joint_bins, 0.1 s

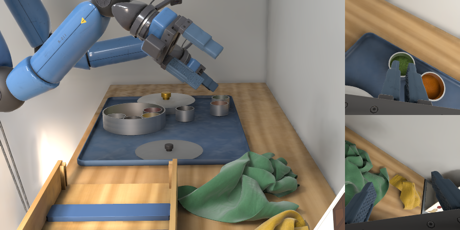R joints 18 17 117 0 -79 122, 627 -397 281, 78 -26 -57, 29 -66 69, 94. L joints 3 18 81 -16 -53 -158, 701 293 82, 70 25 -66, 34 -94 0, 14. Torso joints 747. Camera 546 -1460 491, 2 96 -27, 100 -2 -2

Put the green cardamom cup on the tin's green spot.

128 128 128 128 128 128 255 129 132 118 128 134 129 37 128
